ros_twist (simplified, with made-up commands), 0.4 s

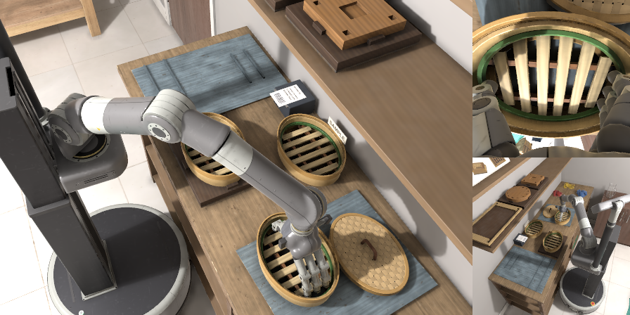R 532 -511 866, 0 -1 -100, 11 -99 1, 152, tips 0 -111 163, 30 108 166, 0 109 166, -30 107 167. Base. Camera 148 -1014 2134, 23 57 -79, 93 -37 0

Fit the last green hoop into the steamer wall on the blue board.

twist: {linear: {x: 0.001, y: 0.000, z: 0.014}, angular: {x: 0.00, y: 0.00, z: 0.00}}
gripper: {position: 0.152}
thumb: {thumb_x: 0.000, thumb_y: 0.046, thumb_z: 0.023}
index: {index_x: 0.000, index_y: -0.024, index_z: 0.012}
middle: {middle_x: 0.000, middle_y: -0.025, middle_z: 0.012}
ring: {ring_x: 0.000, ring_y: -0.024, ring_z: 0.012}
cmd_vel: {linear: {x: 0.000, y: 0.000}, angular: {z: 0.000}}
